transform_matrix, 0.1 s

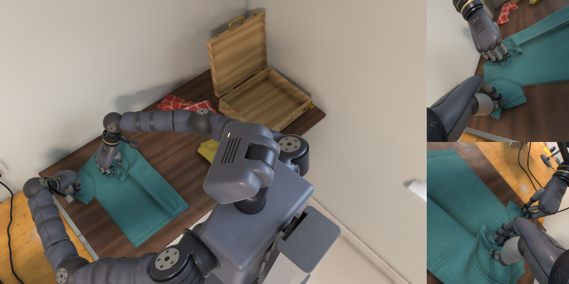R 607 53 29, 5 -24 -97, -10 96 -25, 22, tips 15 28 125, 21 65 125, 4 65 125, -13 66 122, -28 68 110. L 635 222 23, 0 1 -100, -38 92 1, 0, tips 12 -46 124, 22 -51 126, 3 -53 127, -13 -47 122, -28 -49 109. Base. Camera -130 365 1266, 36 -44 -82, -73 -68 4
right matrix: -0.994 -0.103 0.046 0.607 -0.111 0.964 -0.242 0.053 -0.020 -0.246 -0.969 0.029; gripper: 0.022; thumb: 0.015 0.028 0.125; index: 0.021 0.065 0.125; middle: 0.004 0.065 0.125; ring: -0.013 0.066 0.122; little: -0.028 0.068 0.110
left matrix: -0.924 -0.383 -0.004 0.635 -0.383 0.924 0.005 0.222 0.002 0.006 -1.000 0.023; gripper: 0.000; thumb: 0.012 -0.046 0.124; index: 0.022 -0.051 0.126; middle: 0.003 -0.053 0.127; ring: -0.013 -0.047 0.122; little: -0.028 -0.049 0.109
base: 0.000 0.000 0.000

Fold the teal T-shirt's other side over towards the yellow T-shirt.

right matrix: -0.993 -0.110 0.052 0.608 -0.119 0.967 -0.225 0.055 -0.025 -0.230 -0.973 0.028; gripper: 0.021; thumb: 0.015 0.029 0.124; middle: 0.004 0.065 0.126; little: -0.028 0.068 0.109
left thumb: 0.020 -0.083 0.102; index: 0.019 -0.028 0.115; middle: 0.005 -0.038 0.119; ring: -0.013 -0.048 0.122; little: -0.027 -0.049 0.109
